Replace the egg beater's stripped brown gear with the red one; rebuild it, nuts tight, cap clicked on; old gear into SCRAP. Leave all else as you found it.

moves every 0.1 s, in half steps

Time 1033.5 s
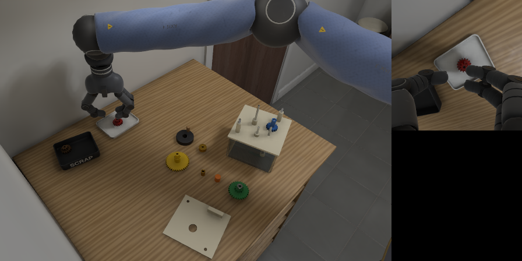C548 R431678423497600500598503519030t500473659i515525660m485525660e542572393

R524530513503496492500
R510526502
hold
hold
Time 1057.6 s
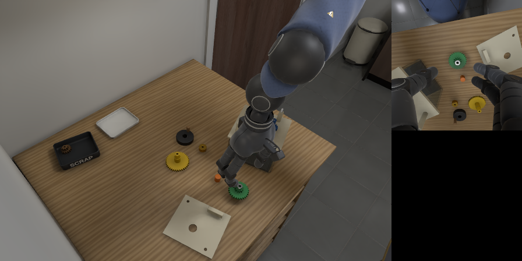C548 R532661357501600500414501449068t500452677i515542678m485542678e601535433

R500562497499506501500t500508499i500491499m500491499e480544516
R500552497t500502500i500499500m500499500
R500538497t500510499i500495499m500495499
R500522497t500501500i500504500m500504500
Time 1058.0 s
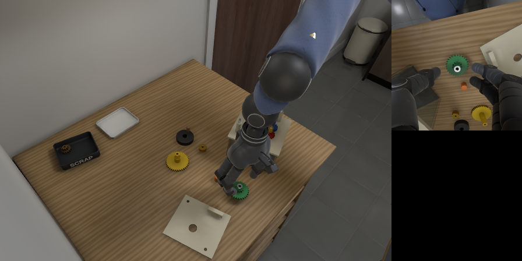C548 R532672357500600499413500450057t500458676i515538678m485538678e596543434

hold
hold
hold
R501500499
R501510499
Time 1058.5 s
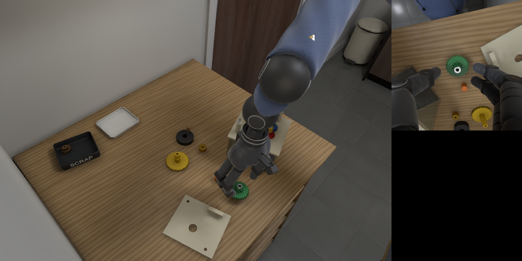C548 R532672357500600499413500450062t500457676i515541678m485541678e596544435

R503522497
R500532497
R500534497
R500528497e490520504
